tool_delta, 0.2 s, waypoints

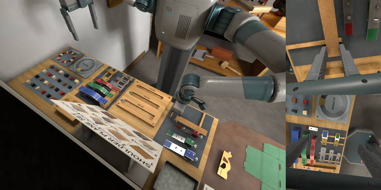R -283 361 660, 0 100 0, 53 0 85, 128. L 195 628 316, 0 100 0, -53 0 -85, 31. Base. Camera 649, 3 81 58, 100 -3 0

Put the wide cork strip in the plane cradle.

R500500500 L500500496500500500469 B500500500
